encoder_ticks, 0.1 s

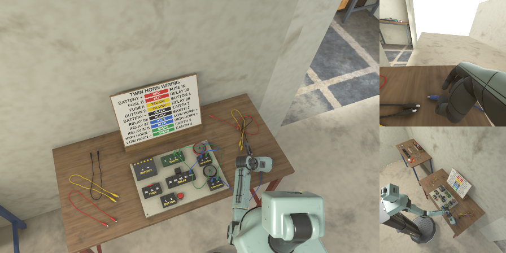R joints 28 12 88 -38 -75 100, 544 -388 23, 42 -21 -88, -45 -89 0, 6, tips 22 38 129, 24 75 130, 8 52 89, -13 49 79. Torso joints 690. Base. Camera -64 308 1574, 52 -21 -83, -34 -94 3
2372,2186,3047,1617,1198,3181,6,22,38,129,24,75,130,8,52,89,-13,49,79,690,0,0,2048

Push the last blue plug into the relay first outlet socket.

2370,2192,3033,1615,1204,3187,6,22,38,129,24,75,130,8,52,88,-13,49,79,690,0,0,2048
